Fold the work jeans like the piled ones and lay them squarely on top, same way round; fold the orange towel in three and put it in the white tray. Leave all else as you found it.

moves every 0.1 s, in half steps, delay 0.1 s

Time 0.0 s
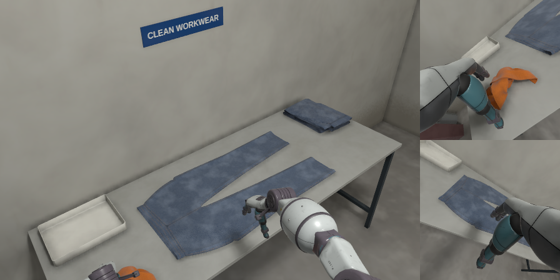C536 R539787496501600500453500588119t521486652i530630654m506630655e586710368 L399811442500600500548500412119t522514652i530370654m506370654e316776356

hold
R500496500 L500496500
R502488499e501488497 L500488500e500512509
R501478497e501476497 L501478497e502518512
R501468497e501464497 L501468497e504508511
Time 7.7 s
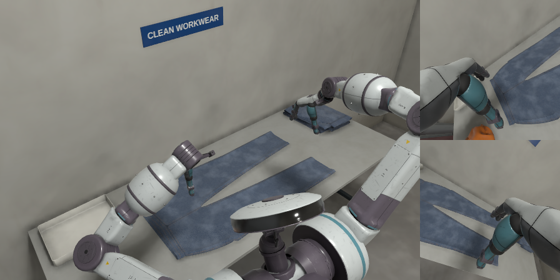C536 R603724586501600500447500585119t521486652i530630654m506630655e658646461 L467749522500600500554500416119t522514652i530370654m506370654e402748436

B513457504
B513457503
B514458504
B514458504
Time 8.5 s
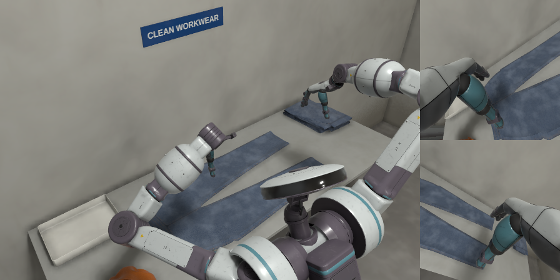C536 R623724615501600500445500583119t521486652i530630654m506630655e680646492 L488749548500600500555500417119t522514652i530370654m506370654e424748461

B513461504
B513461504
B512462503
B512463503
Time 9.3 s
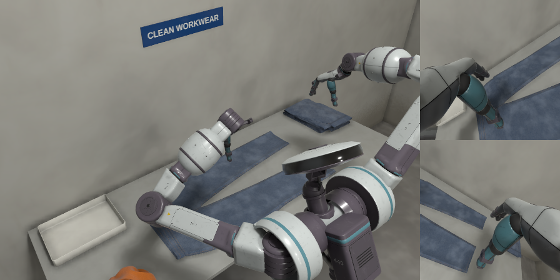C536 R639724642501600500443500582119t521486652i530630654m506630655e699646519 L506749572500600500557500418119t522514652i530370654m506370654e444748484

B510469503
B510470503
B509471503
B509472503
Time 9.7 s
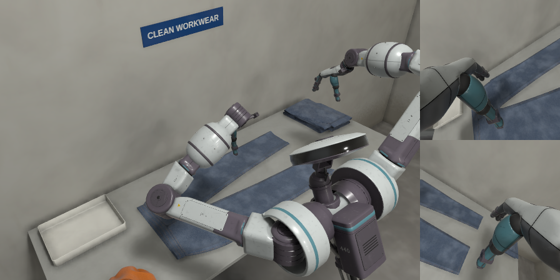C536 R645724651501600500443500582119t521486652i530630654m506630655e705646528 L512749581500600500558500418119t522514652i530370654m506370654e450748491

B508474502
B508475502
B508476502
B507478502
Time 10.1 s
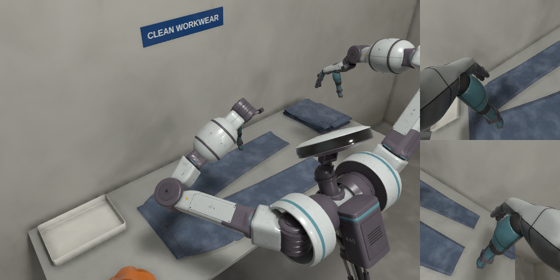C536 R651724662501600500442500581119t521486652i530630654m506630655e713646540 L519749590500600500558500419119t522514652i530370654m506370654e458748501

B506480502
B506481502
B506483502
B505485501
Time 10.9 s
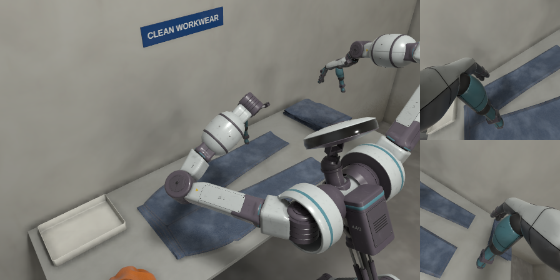C536 R658724673501600500441500581119t521486652i530630654m506630655e720646552 L526749600500600500559500419119t522514652i530370654m506370654e466748511

B502493501
B502495500
B501497500
hold
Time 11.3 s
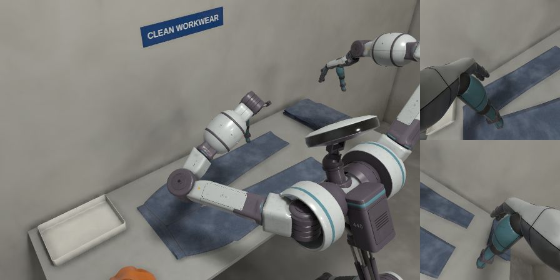C536 R659724675501600500441500581119t521486652i530630654m506630655e721646554 L527749602500600500559500419119t522514652i530370654m506370654e467748512

hold
hold
hold
R501500506502500504500
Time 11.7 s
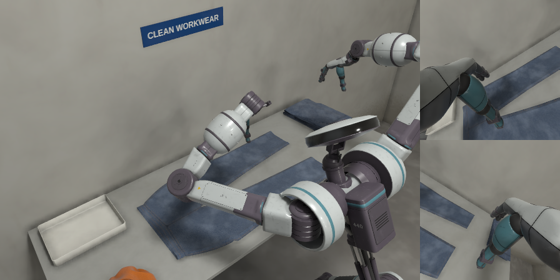C536 R659724675501600501441500581119t521486652i530630654m506630655e722646554 L527749602500600500559500419119t522514652i530370654m506370654e468748513

R505498513506498506500
R509496520507498510500e522514502
R512494526512498514500e526518502
R514492534517498518500e536526503
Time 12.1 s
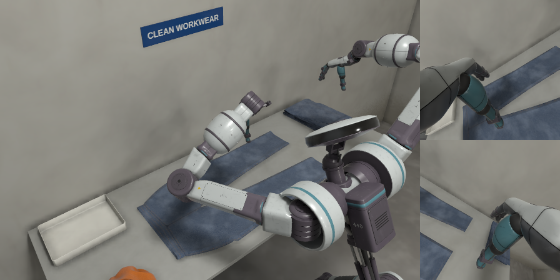C536 R660723678496600505441494580119t521486652i530630654m506630655e724648555 L527749602500600500559500419119t522514652i530370654m506370654e468749513

R518490541520500521500e545536507
R525490550521502523500e551544511
R532492555524502523500e557552512
R538494561527506524500e560558513
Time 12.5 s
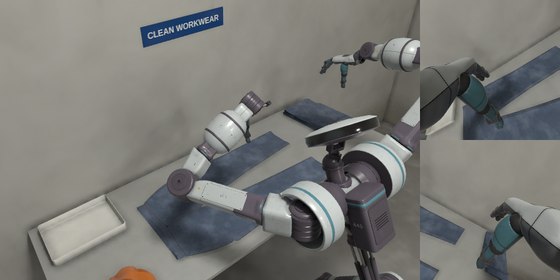C536 R664721690479595521443471577119t521486652i530630654m506630655e736657557 L527749602500600500559500419119t522514652i530370654m506370654e468748513

R546496568530510525500e560566515
R553500572530514522500e560572518
R561508574532518521500e559578520
R567516577531522520500
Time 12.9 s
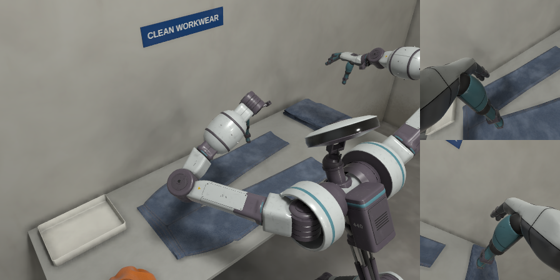C536 R673720703468586540455449573119t521486652i530630654m506630654e745668560 L527749602500600500559500419119t522514652i530370654m506370654e468749513

R573530579526528515500
R574542578521530514500
R572556574517534511500e540594535
R570570569513536507500e534598538
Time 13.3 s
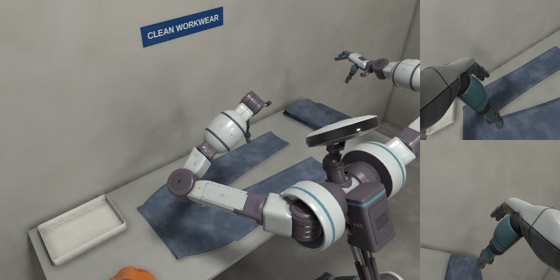C536 R688726720468573560475433570119t521486652i530630654m506630654e756686566 L527749602500600500559500419119t522514652i530370654m506370654e468748513

R566586562505536502500e525596541
R557598555499536498500e517596543
R546608548494534497500e510592544
R534612538490532494500e505588543
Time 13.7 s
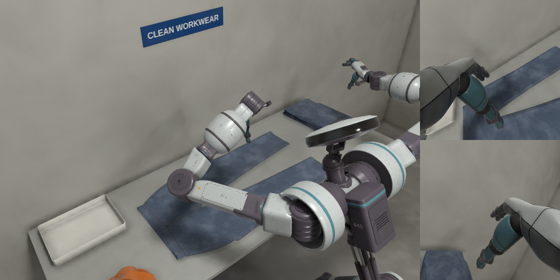C536 R703747734485572568496431572119t521486652i530630654m506630654e762710576 L527749602500600500559500419119t522514652i530370654m506370654e468749513

R522614529485528492500e497582545
R509616520481524490500e491578546
R498610513478520489500e487568543
R489604506477518487500e483562544
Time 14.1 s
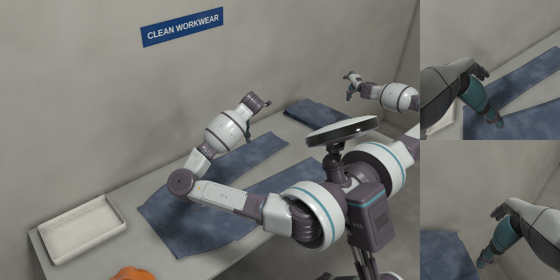C536 R707771739500581559506441580119t521486652i530630654m506630654e761726585 L527749602500600500559500419119t522514652i530370654m506370654e468748513

R486596499477514487500e483556536
R479586495478510489500e481548536
R478572494479506491500e484544529
R479560491482504492500
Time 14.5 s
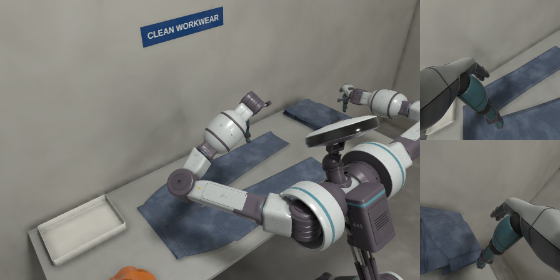C536 R704791737510589545509454588119t521486652i530630654m506630654e757737592 L527749602500600500559500419119t522514652i530370654m506370654e468748513

R482546492485502492500
R485538492487502493500
R491522496492502498500
R495510498
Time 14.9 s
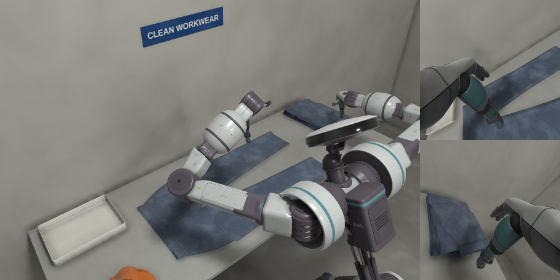C536 R700799736514592537508462592119t521486652i530630654m506630654e755741596 L527749602500600500559500419119t522514652i530370654m506370654e468748513

hold
hold
R497498499t500502501i500499501m500498500 L497500499t500499500i500501500m500502500e496492493
R493500499499498498500t500505501i500495501m500495500 L490502499t500495501i500505501m500505500e489484481
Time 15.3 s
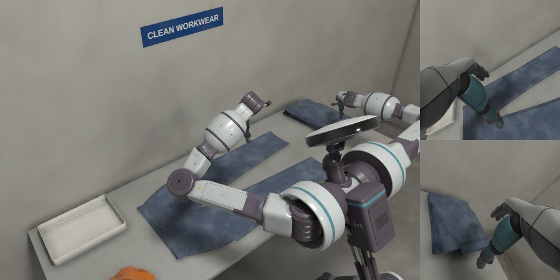C536 R700799736514592537509462592119t521486652i530630654m506630654e755741596 L527749602500600500559500419119t522514652i530370654m506370654e468748513

R484500500497496499500t500508501i500492501m500492500 L479504495t500492501i500508501m500508500e485472467
R477500499497496499500t500509501i500491500m500490500 L471506493t500490501i500509501m500510500e481468456
R467498498496496500500t500510500i500495498m500489500 L463508491t500490500i500510500m500511500e477468444
R458498498496494500500t500510500i500497498m500489500 L454510491t500490500i500510500m500511500e478464439
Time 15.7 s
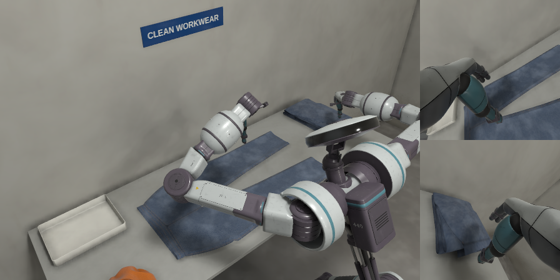C536 R696799735514593535506464593098t522498653i530616656m506618654e753742598 L522750601500600500559500419099t522502653i530383655m506382654e464742504

R449500498495492498500t500510500i500496499m500489500 L443514488t499490500i500510500m500511500e475474429
R444502498495490498500t500510500i500493500m500490500 L435516485t500489500i500510500m500510500e479492432
R436504499493488499500t500511500i500491500m500489500 L425522484t500489500i500510500m500511500
R431500499493488499500t500510500i500490500m500489500 L419526485t500489500i500510500m500511500
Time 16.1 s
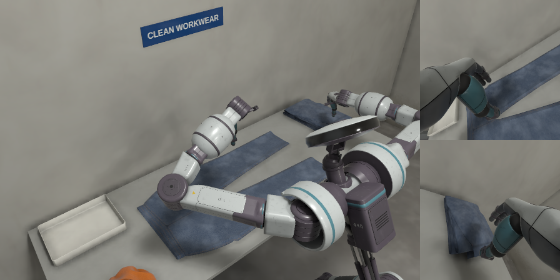C536 R684799735512594532499468595075t522511653i530609655m506604654e750747602 L508753598500600500559500419072t522488653i530396655m506396654e459739490

R424504498491486500500t500510500i500490500m500489500 L414532483t500490500i500510500m500511500
R422504499491486500500t500508500i500489500m500495500 L411534482t500492500i500505500m500505500
R421508497490486499500t500502500i500495500m500496500 L411536482t500498500i500504500m500504500e489518429
R421506497491486500500t500502500i500495500 L414540483t500498500e491520434
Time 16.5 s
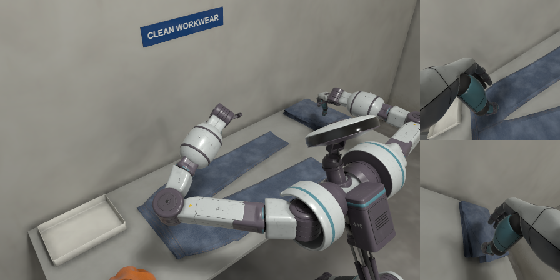C536 R668800734509596527490474596054t522521653i530597655m506595654e743753608 L490761594500600500559500419053t522479653i530405655m506405654e456745476

R424506498493486499500i500498500m500499500 L414540485t500496499i500506499m500503499e494534444
R427510499493486499500t500512498i500491499m500496499 L416544484t499500500i500501500m500501500
R427510499491486500500t500501500i500498500m499500500 L417544486t500499500
R427512499491486500500t500499500m500501500 L420546487t500501500i500498500m500499500
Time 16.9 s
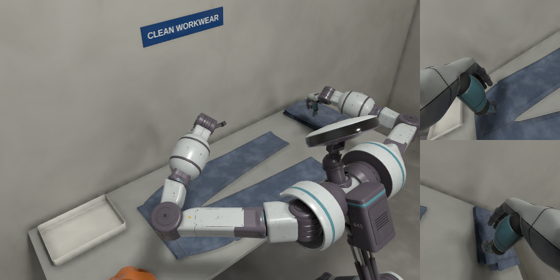C536 R652802734507597522480480596043t522527653i529590654m506592654e735759614 L472769591500600500559500419050t521477653i530407655m506407654e455751465

R427512499493486499500e455516531 L423550487m500499500
R429512500493486499500e456516528 L423550487
R431512499494488501500 L424550489
R431514499492488502500 L428552489
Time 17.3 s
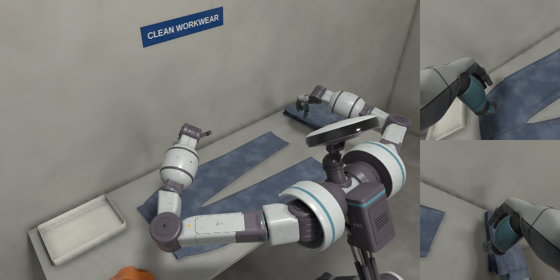C536 R637805733506598517471485594050t521523653i530593655m506594654e726763620 L456780588500600500559499419050t521477653i530407654m506407654e456755457

R432516501492486502500 L428552489e503514471
R432514501493486499500 L429554491e502510474
R434516500493486499500 L432554492e502510478
R434518500494486501500 L432556492
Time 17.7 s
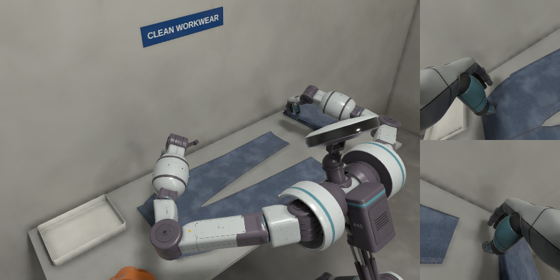C536 R623808733504599511461491592050t521523653i530593655m506594654e715768626 L441791586500600499559499419050t521477653i530407654m506407654e456758452

R435518501494488501500 L433556491
R436520500494488501500 L435558494
R436526499494488501500 L438562495
R438532499494488501500e453512514 L441566496
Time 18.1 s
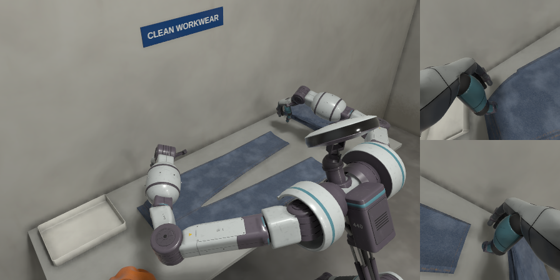C536 R611812733503600507454495589050t521523653i530593655m506594654e707771629 L429802585500600499559499419050t521477653i530407654m506407654e456760450

R442540502494488501500e455512513 L445570496
R446540502495488503500 L448568496
R453546501496490502500 L455566497
R460538501496490502500 L461556499e503514505
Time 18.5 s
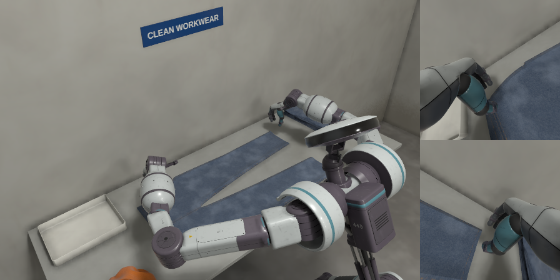C536 R599820733501600503447498585050t521523653i530593655m506594654e697774632 L418816584500600499559499419050t521477653i530407654m506407654e457765451

R466534500496492502500 L469550497e502510504
R470530500496494502500 L474542498e502510504
R478524501498496501500 L479536500
R482518501500496500500 L482526501
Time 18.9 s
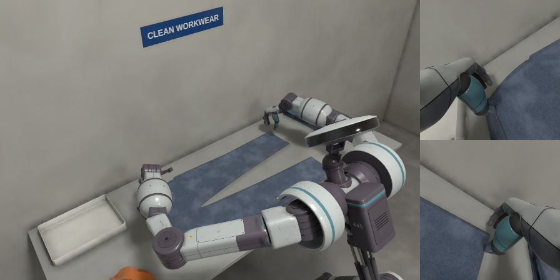C536 R591828733500600500442500581050t521523653i530593655m506594654e689778633 L411827584500600500559500419050t521477653i530407654m506407654e458768452

R488512500 L490518499
R493508499500498500500 L495512498
hold
hold
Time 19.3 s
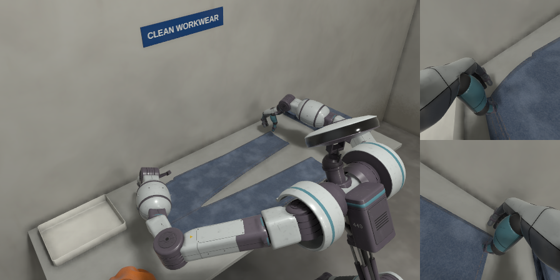C536 R589830733501600500441500581050t521523653i530593655m506594654e687778633 L409830583500600500559500419050t521477653i530407654m506407654e458769453

hold
R502510499 L500510500
R502522499 L500520500
R502532499 L500532500
R501534497 L500534500
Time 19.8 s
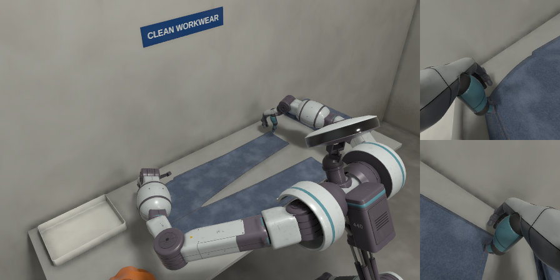C536 R590833733500600500441500581050t521523653i530593655m506594654e687780633 L409832583500600500559500419050t521477653i530407654m506407654e458771453

R503534496 L501534497
R501528497 L501526497
L499514498
R500504500 L500506500
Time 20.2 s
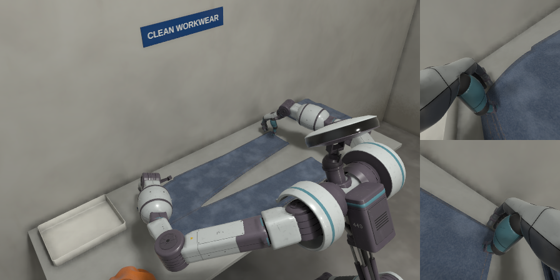C536 R590839732500600500441500581050t521523653i530593655m506594654e687782632 L409839583500600500559500419050t521477653i530407654m506407654e459773453

R502500499
hold
hold
R500504500 L500502500
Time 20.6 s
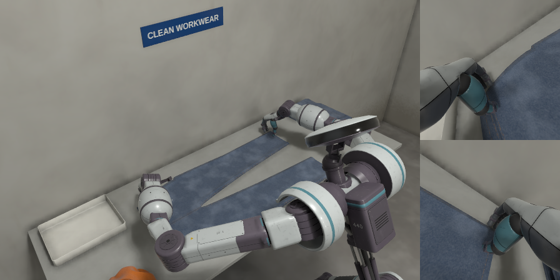C536 R590839732500600500441500581050t521523653i530593655m506594654e688782632 L409839583500600500559500419050t521477653i530407654m506407654e459773453

R500506500 L500506500
R500508500 L500508500
R500506500 L500506500
R500508500 L500506500
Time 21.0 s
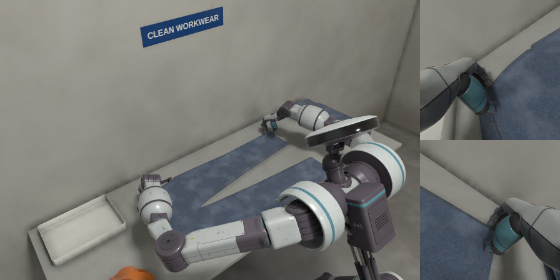C536 R590840732500600500441500581050t521523653i530593655m506594654e687783632 L409840583500600500559500419050t521477653i530407654m506407654e459773453

R500506500 L500506500
R500508500 L500508500
R500506500 L500506500
R500508500 L500506500
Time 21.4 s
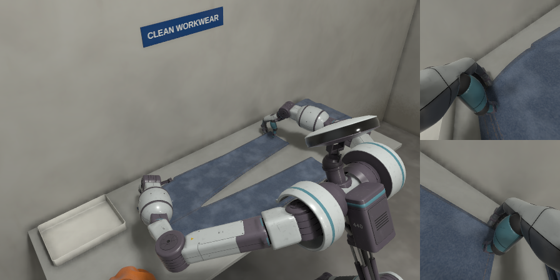C536 R590842732500600500441500581050t521523653i530593655m506594654e687783632 L409842583500600500559500419050t521477653i530407654m506407654e459774453

R500506500 L500506500
R500508500 L500508500
R500506500 L500506500
R500506500 L501506502
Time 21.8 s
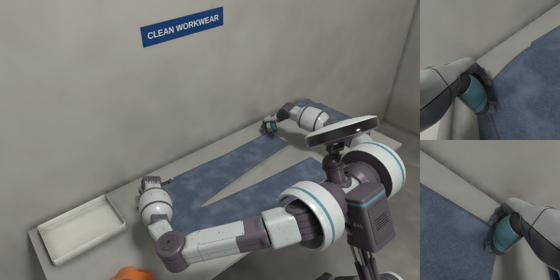C536 R590843732501600500441500581050t521523653i530593655m506594654e687784632 L409843583500600500559500419050t521477653i530407654m506407654e459775454

R501506502 L501506502
R501508502 L500508500
R500508500 L500506500
R499506498 L500506500
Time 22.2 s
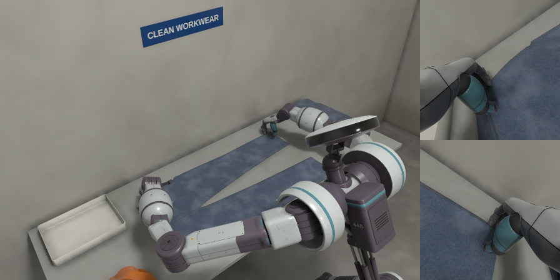C536 R590845732500600500441500581050t521523653i530593655m506594654e687785631 L409844583500600500559500419050t521477653i530407654m506407654e459775454

R500506500 L500506500
R500508500 L500508500
R500508500 L500508500
hold
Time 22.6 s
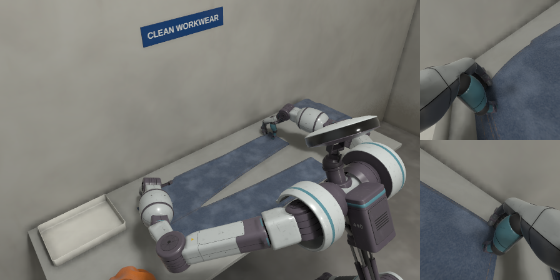C536 R590845732500600500441500581050t521523653i530593655m506594654e687785631 L409845583500600500559500419050t521477653i530407654m506407654e459776454

hold
L500506500
R498510501t500499501i501501500m500499501 L500508500
Lt500500501
hold
R500510500t500499500 L500510500
hold
Ri499500500
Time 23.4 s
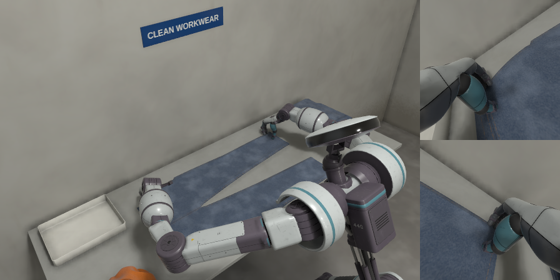C536 R590845732500600500441500581050t521523653i530594655m506593655e686785631 L409845583500600500559500419050t521477654i530407654m506406654e460776454

Rm499500500 Lm499500501
Rm499500499 Li501501501
hold
Rm500501500
hold
Rt500503500i500496500m501497500 Lt500496500i500506500m500504500
Rt500505500i500495500m501495500 Lt500494499i500508499m500506499
Ri500495500 Li500508499m500506499
